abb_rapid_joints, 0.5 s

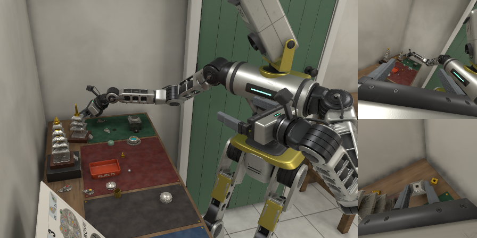R joints -12 49 41 65 -142 37 7, 332 -794 56, 53 -61 -59, -75 -66 0, 36. L joints 59 31 -20 92 -50 84 -35, 420 88 441, -25 -97 -7, -96 24 12, 110. Torso joints 422. Base. Camera 1032 393 750, -69 -56 -46, -65 76 6
T_ROB_R: MoveAbsJ [-11.9,48.5,40.6,65.2,-141.7,37.1,6.8], vmax, fine, tool0;
T_ROB_R: g_MoveTo 36.2;
T_ROB_L: MoveAbsJ [58.5,31.0,-19.9,92.4,-49.7,84.1,-35.3], vmax, fine, tool0;
T_ROB_L: g_MoveTo 110.0;
Set_torso [422.2];
Set_base [0.0,0.0,0.0];

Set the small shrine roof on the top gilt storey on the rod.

T_ROB_R: MoveAbsJ [-21.8,45.2,52.4,96.0,-148.3,59.6,19.4], vmax, fine, tool0;
T_ROB_R: g_MoveTo 27.3;
Set_base [-0.2,0.0,0.0];
